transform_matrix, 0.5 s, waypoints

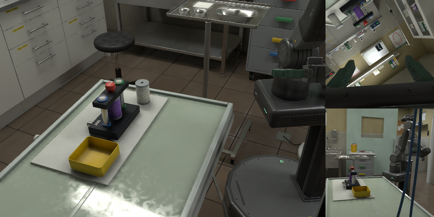R 276 342 312, 95 -30 -7, 30 83 47, 97. Camera 633 1154 783, -3 -82 -57, -100 6 -4
matrix: 0.082 0.301 0.950 0.276 0.470 0.829 -0.303 0.342 -0.879 0.471 -0.074 0.312; gripper: 0.097

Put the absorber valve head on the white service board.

matrix: 0.255 0.402 0.879 0.335 0.681 0.571 -0.458 0.313 -0.687 0.716 -0.128 0.305; gripper: 0.090
